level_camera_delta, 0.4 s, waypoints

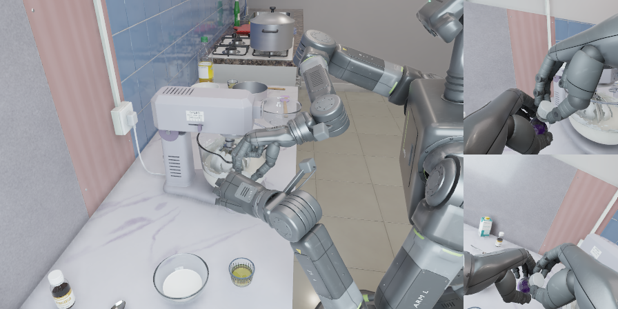R 26 437 635, -43 88 -20, -89 -38 24, 17, tips 16 29 124, 24 61 125, 7 62 125, -10 43 56, -22 42 51. L 5 485 635, -11 69 71, 85 44 -30, 19, tips 17 -26 124, 22 -58 125, 5 -63 125, -12 -63 121, -28 -58 109. Camera 666, -1 52 85, 100 1 0

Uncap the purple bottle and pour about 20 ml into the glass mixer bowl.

R502500500542414522485t502524491i497488496m499490496r500500500l501499501 L501499498501500500485t496467487i498515494m500512495r501509498l500499500
